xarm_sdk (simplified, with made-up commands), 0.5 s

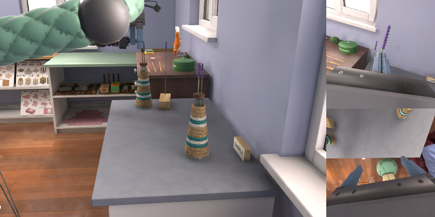R 740 -2 414, 0 0 -100, 0 -100 0, 110. L 865 432 368, 100 -4 -9, -4 -100 0, 2. Base. Camera 462 -1205 574, 29 90 -33, 95 -31 0
right.set_servo_cartesian([739.7, -2.2, 413.7, 179.9, 0.1, 0.0])
right.set_gripper_position(850)
left.set_servo_cartesian([864.9, 431.7, 368.3, 177.9, -85.1, -0.1])
left.set_gripper_position(16)
base.move(0.0, 0.0, 0.0)

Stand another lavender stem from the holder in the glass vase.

right.set_servo_cartesian([739.8, -2.2, 413.7, 179.9, 0.1, 0.0])
left.set_servo_cartesian([865.9, 431.9, 292.9, 178.0, -85.1, -0.2])
left.set_gripper_position(0)
